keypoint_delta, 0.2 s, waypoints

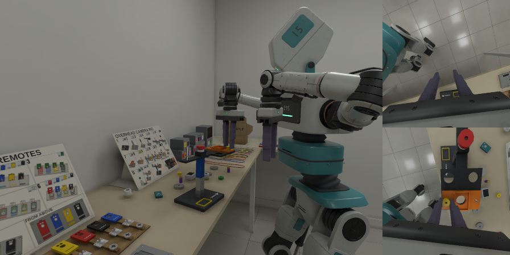R 175 210 1032, -2 100 -3, -70 1 72, 23. L 269 191 759, 1 100 0, -59 0 -81, 45. Base. Camera 429, 0 12 99, 100 0 0

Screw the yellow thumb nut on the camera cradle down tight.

R500500500476500512524500488 L500500500 B500500500
